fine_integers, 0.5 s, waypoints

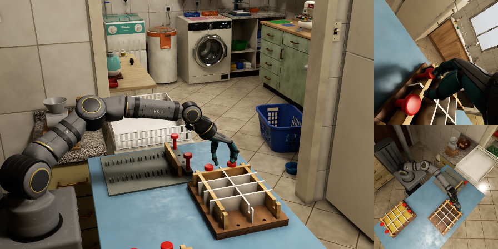R 675 109 101, 3 -19 -98, 100 -1 3, 42, tips 13 12 105, 20 67 105, 5 67 105. Base. Camera 190 -1015 752, 28 88 -39, 95 -31 -2
67482,10902,10085,21205,20995,-1678,4232,1268,1209,10454,1975,6731,10548,498,6673,10533,0,0,0

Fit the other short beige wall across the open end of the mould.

67478,10797,10937,21250,21044,-1894,4239,1280,1193,10455,1969,6618,10491,494,6680,10528,4,-8,-1
